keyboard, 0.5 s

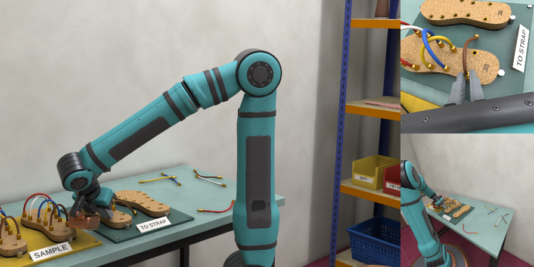R -274 576 1527, 25 76 60, 93 -2 -37, 10. Camera 627, 0 21 98, 100 -1 0

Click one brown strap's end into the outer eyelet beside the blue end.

> a1 r11 s2 x10
